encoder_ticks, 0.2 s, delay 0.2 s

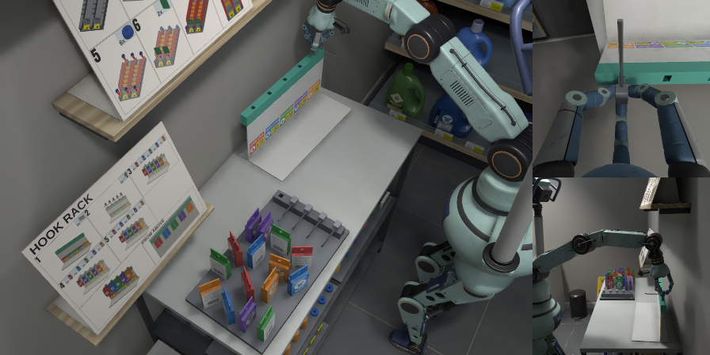R joints 18 52 37 4 75 -70, 685 -213 1094, 19 -2 -98, 62 78 10, 15, tips 0 -16 146, 15 9 146, -11 7 145. Torso joints 307. Base. Camera 107 1094 2184, 31 -53 -79, -86 -50 0
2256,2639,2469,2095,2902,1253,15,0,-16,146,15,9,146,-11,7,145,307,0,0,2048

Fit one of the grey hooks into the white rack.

2256,2638,2480,2095,2891,1252,0,0,-10,143,9,2,142,-9,5,143,307,0,0,2048
